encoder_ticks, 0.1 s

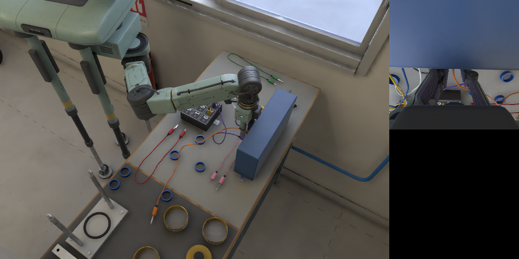R joints 64 108 -75 79 104 -105 33, 751 -207 999, 5 -1 -100, -24 -97 0, 21. Torso joints 589. Base. Camera 808 -895 1963, -20 54 -82, 95 31 -3
2773,3281,1189,2947,3234,857,2427,21,589,0,0,2048

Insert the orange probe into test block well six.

2766,3303,1190,2924,3250,848,2418,21,591,0,0,2048
